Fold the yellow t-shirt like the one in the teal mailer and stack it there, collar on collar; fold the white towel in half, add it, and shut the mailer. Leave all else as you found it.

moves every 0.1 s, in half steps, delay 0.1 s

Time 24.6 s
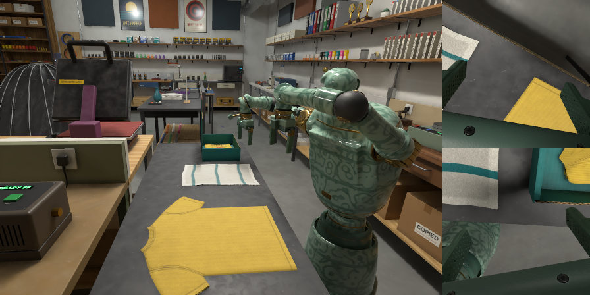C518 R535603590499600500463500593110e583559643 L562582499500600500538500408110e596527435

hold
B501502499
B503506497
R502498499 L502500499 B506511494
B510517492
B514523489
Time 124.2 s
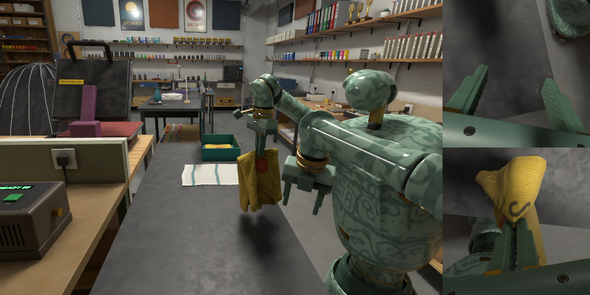C518 R535571452500600500459500591004e554528521 L552585390499598521592510461063e593542320

R500494517500520500500
R500496517500520500500
R500496517500520500500e506498515
R500496517500520500500e504502515
R499498518500520500500e506498515
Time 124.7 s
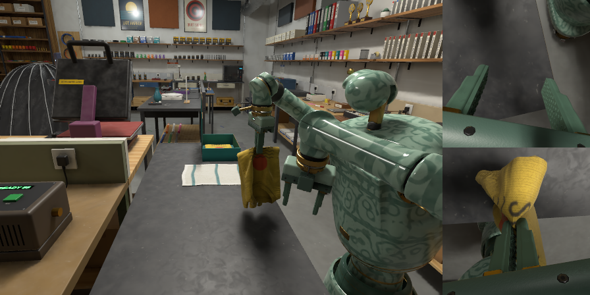C518 R534570457500600500477500597004e556526524 L552585390499598521591510461063e593542320

R499498518501518502500
R501498512501512502500
hold
hold
hold
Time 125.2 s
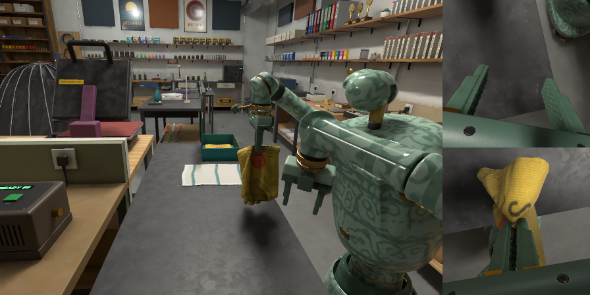C518 R534570460500600500489499599004e558525527 L552585391499598521592510461063e593542320

hold
B500499500
B501494500
B502486500
B503476500
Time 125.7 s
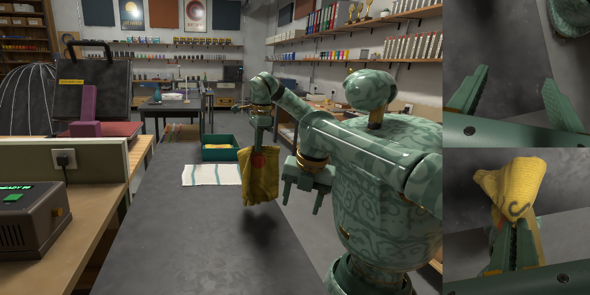C518 R534570460500600501489499599004e558525528 L552585391499598521591510461063e592542321

B505467500
B506458500
B507451500
B508444500
B509438500
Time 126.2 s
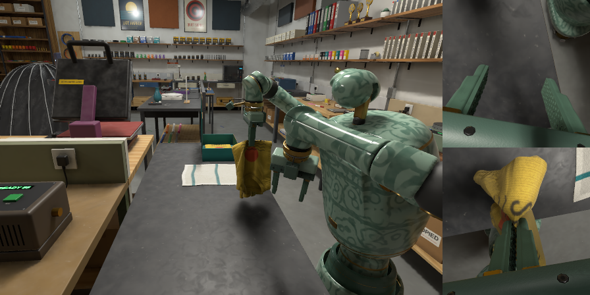C518 R529570478500600501489499599004e553525545 L547585409499598521591510461063e588542338

B509433500
B510431500
B510429500
B510428499
B510428499
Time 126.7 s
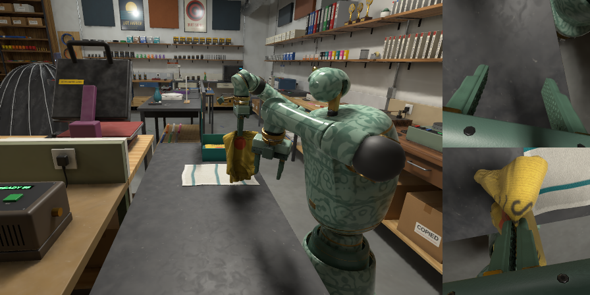C518 R521570512500600501489499599004e544525579 L539585443499598521591510461063e579542372

B510430500
B509433500
B509438500
B508443500
B507449500
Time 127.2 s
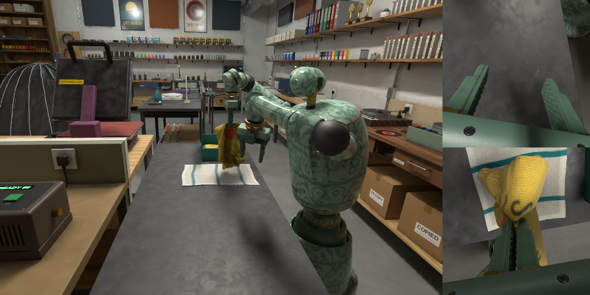C518 R512570547500600500489500599004e536525614 L530585478499598521591509461063e570542407

B506457500
B505465500
B504474500
B502483500
B501492500
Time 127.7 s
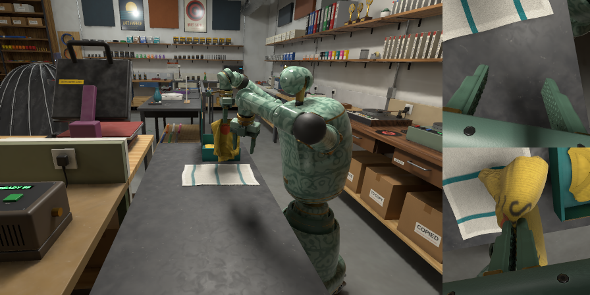C518 R506570568500600500489500599004e530525635 L524585499499598521591509461063e565542428

R502498496
hold
hold
hold
hold
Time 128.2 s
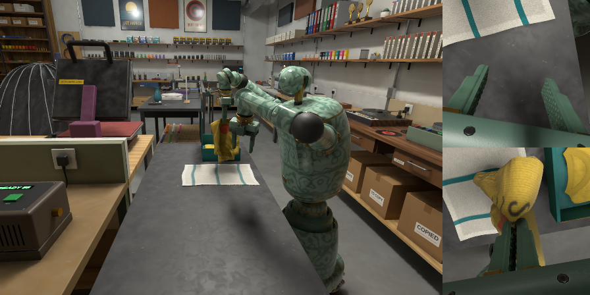C518 R506570570500600501489499599004e530525637 L524585500499598521591510461063e564542430

hold
hold
hold
hold
hold
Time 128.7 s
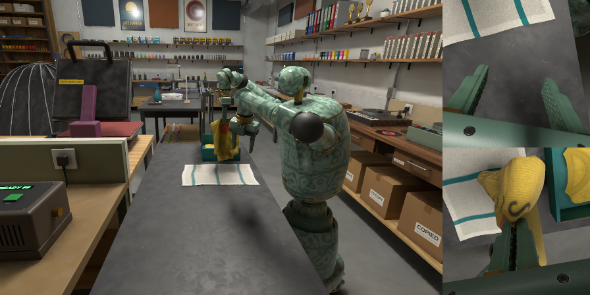C518 R506570570500600501489499599004e530525637 L524585500499598521591510461063e564542430

hold
hold
hold
hold
hold
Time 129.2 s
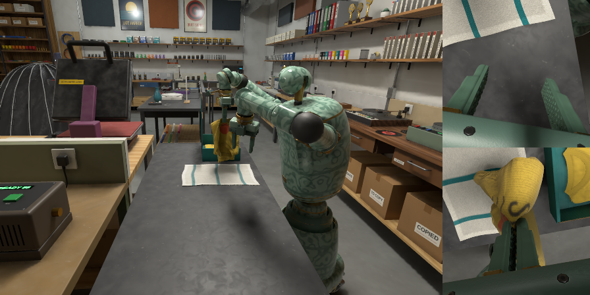C518 R506570570500600501489499599004e530525637 L524585500499598521591510461063e564542430

hold
hold
hold
hold
hold
